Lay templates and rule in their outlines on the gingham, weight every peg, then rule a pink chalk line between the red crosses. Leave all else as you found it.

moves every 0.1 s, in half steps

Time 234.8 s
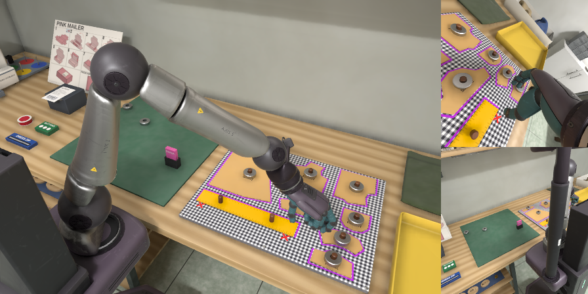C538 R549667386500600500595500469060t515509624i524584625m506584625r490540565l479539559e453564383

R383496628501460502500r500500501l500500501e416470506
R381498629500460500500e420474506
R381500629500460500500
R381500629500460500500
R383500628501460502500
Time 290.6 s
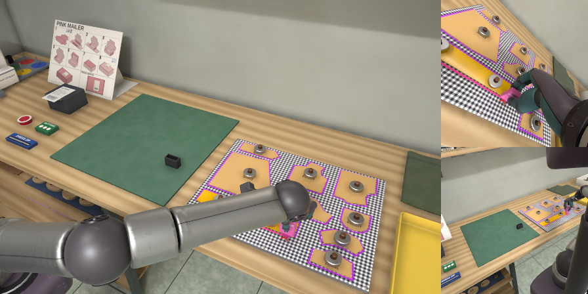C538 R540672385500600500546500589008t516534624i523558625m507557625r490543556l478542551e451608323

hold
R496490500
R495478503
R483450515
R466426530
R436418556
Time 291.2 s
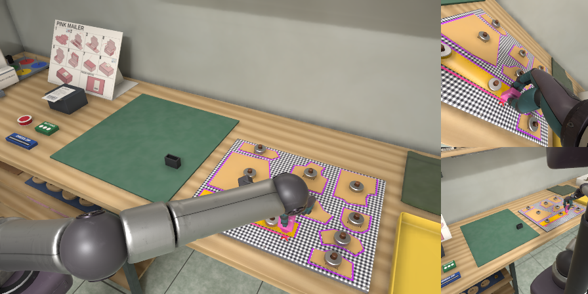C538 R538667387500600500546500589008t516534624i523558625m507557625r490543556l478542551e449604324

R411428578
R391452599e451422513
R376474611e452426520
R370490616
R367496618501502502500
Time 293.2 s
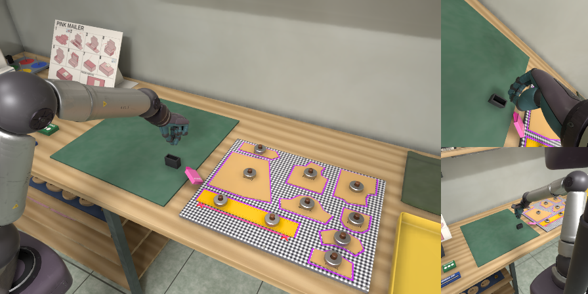C538 R458662462500600500548500588000t516544622i524553624m506550623r490542558l478541553e418568364

R497506499t499498502i500498501
Rt500504499i499498499m500498499r500500502l500500502
Rt501513495i498493497m499493496r500500498l500500498
Rt500506498i499497499m500497498l501500498
R500498496500502500500t500500499i500502500m500503500
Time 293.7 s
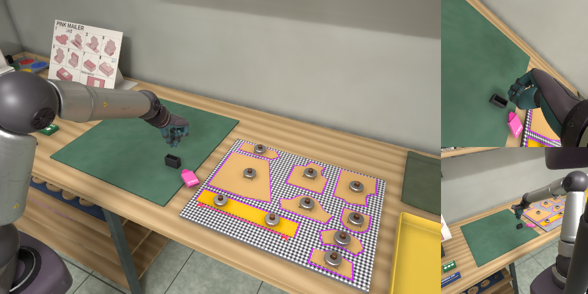C538 R458662462500600500548500588000t516543624i523552625m506549625r490540564l479539558e418568364

R504498491500506500500t499484502i502513502m501516502r500500501l501500500
R515498477500518504500t499471502i501526501m501526502r500500502l500500502
R529498459500532509500t499470500m500528500
R543500438501548515500t500480499i499519499m500520499
R556504420504562516500
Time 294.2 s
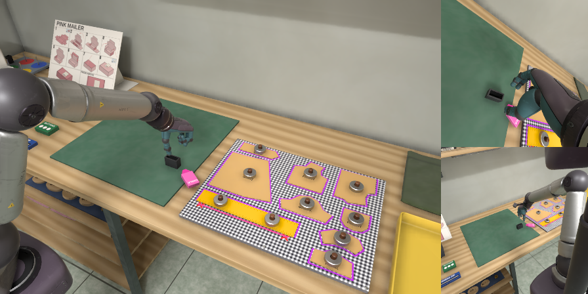C538 R463662455494600501563503577054t515512624i524580626m507582625r490540566l479539560e415566364

R559518417504566516500
R556536423505562515500
R542550441504548513500
R527560460503532510500
R513554478
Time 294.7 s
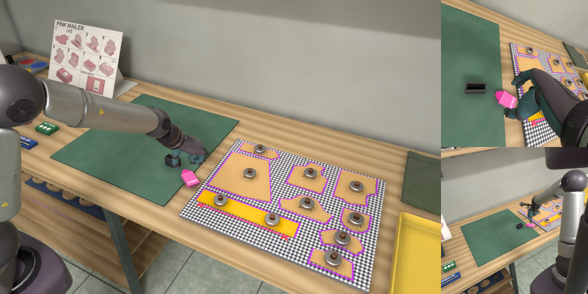C538 R471671443486599507585508551059t515510624i524583626m507584625r490540566l479539560e413565365

R505540488501508502500
R501522493
hold
R499504498
hold
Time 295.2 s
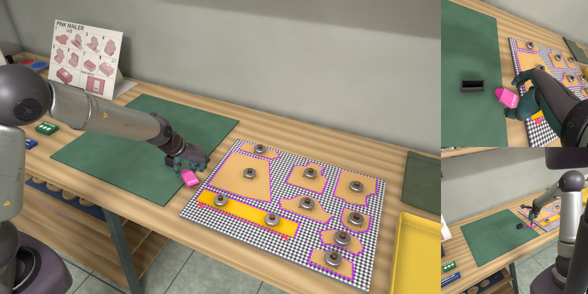C538 R472675442486599508586509549059t515510624i524583626m507584625r490540566l479539560e414566368

hold
hold
R499502498
R499506498
R501518497500502500500
R502530499
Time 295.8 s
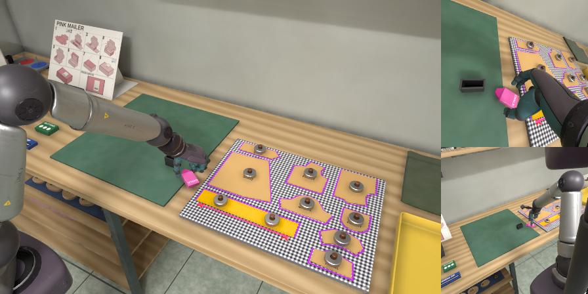C538 R472676442486599508587509549059t515510624i524583626m507584625r490540566l479539560e414567369

R502538499
R501538497t500507500i500495500m500494500
R499528498t500513500i500489500m500488500
R499518498t500513500i500489500m500488500
Rt500511500i500488500m500489500
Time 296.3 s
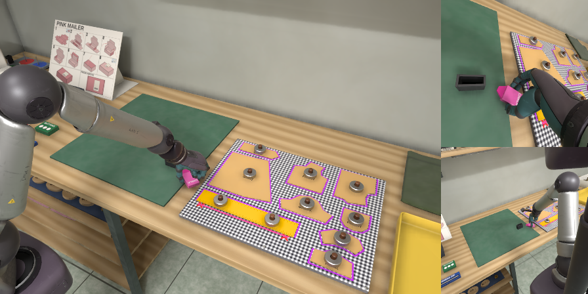C538 R472682442486599508587509549039t515520624i524574626m507574625r490540566l479539560e416569373

Rt500501499i500498499m500499499
Rt501509498i499496498m499496498r500501498l500500498
Rt502518496i499493498m499493497r500500497
Rt502520495i499491498m499491497l501500497
Rt501521495i499490498m500490497r500500497
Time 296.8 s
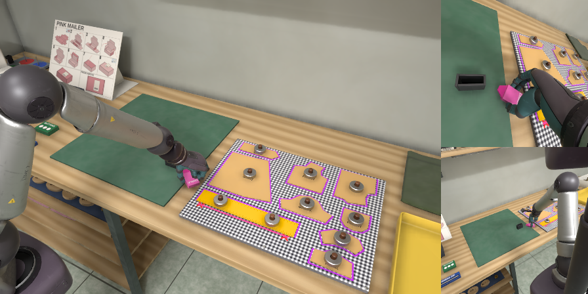C538 R472683442486599508587509549035t515522624i524572625m506572625r490540563l479539557e416569373

R499498498i499489498r500500497l501501498
R499490498r500500497l500500498
R495476498499502498500r500500497l500500498
R479450504497510495500e453476496
R456426511496520493500r500501497l500501498e419464504
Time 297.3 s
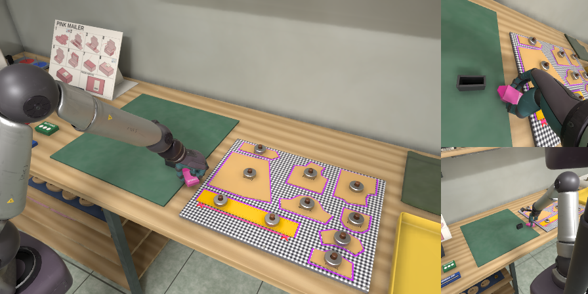C538 R472680442487599507588508547035t515522624i524572625m506572625r490540559l479540554e414567372

R425422520493536490500e394462515
R402428527493548490500
R378448534490562489500t502520495r499501499l500501498
R360468538490572489500
R357494540489574487500
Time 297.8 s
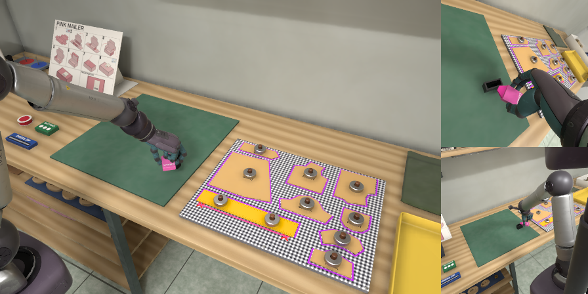C538 R453668448494600505599505516035t515522624i524571625m506572625r490541557l478541551e394562377

R367520537487568488500r500501499
R395542528489554492500
R430558517493536495500
R461556506496522497500
R483542502
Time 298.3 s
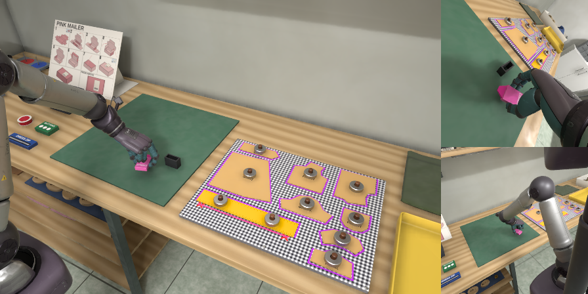C538 R434676453501600500598499482035t515522624i524571625m506572625r490542556l478541551e388566391

R493526499
R497512499501500502500
hold
hold
hold
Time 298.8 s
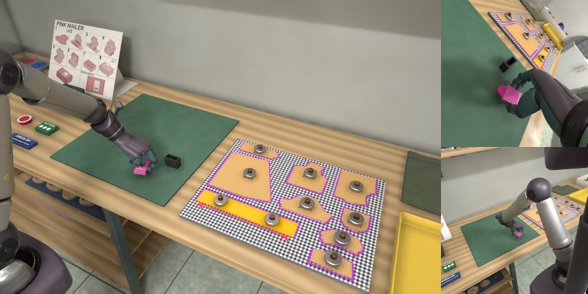C538 R433679454500600500598500480035t515522624i524571625m506572625r490542556l478541551e389567393

hold
hold
R501498497
R503498496
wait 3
R501500497
R501502497
R501506497
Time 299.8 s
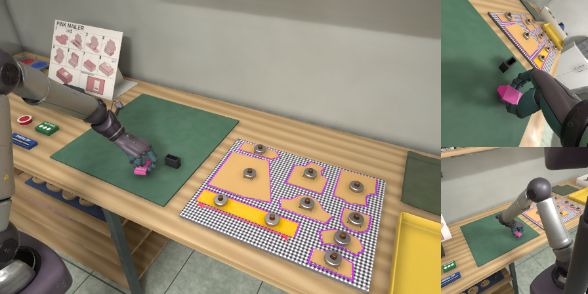C538 R433679453500600500598500480035t515522624i524571625m506572625r490542556l478541551e389567393

R499512498
R499518498
R499518498
R501516497
hold
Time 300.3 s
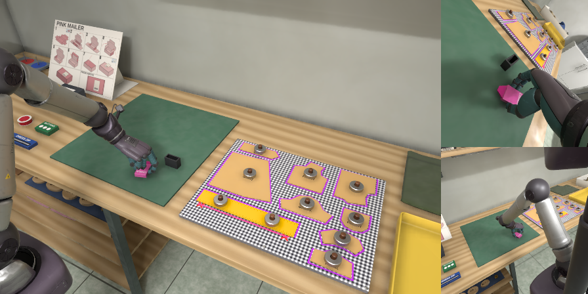C538 R433682453500600500598500480035t515522624i524571625m506572625r490542556l478541551e389568395

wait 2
Rt502516497i499492499m500493499r500501500
R501504497t501505499i500497499m500497499
R501502497t500499500i500501500m500501500r500499500
R501496497t500497500i500504500m500503500r500499500
R499476498t500495500i500505500m500505500e504492485
R499452498t500490500i500511500m500510500r500500503l500500503e501484470
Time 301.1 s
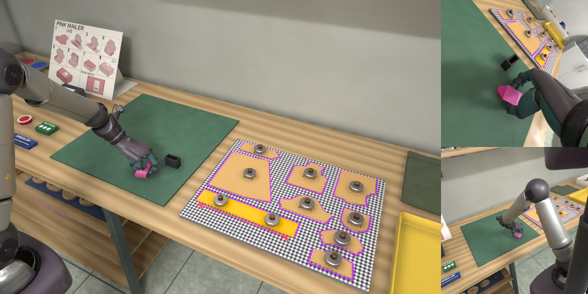C538 R433682453500600500598500480041t515519624i524575625m507575625r490542556l478541551e389568395

R501424497t500492500i500508500m500507500r500499504l500499503
R501408497t500495500r500499507l501498506
R501412497i500501500l500499503
R499428498r500499504l500500503
R499454498r500500502l500500502
